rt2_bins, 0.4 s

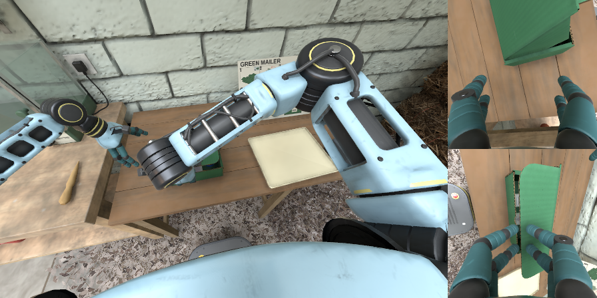R 370 54 180, 46 0 -89, 89 -1 46, 11, tips 19 -13 131, 19 14 131, -19 13 131, -19 -13 131. L 517 238 139, 11 -33 -94, -95 24 -20, 112, tips 18 64 131, 19 -64 131, -19 -65 131, -19 64 131. Base. Head -12 54. Camera 125 -14 593, 57 -12 -81, -21 -98 0

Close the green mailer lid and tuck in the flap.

0 126 128 124 128 122 128 232 128 128 128 128 128 128 128 128 128 128 128 128 144 122 132 68 205 172 0 128 128 128 128 128 128 128 128 128 128 128 128 128 128 128 128 128
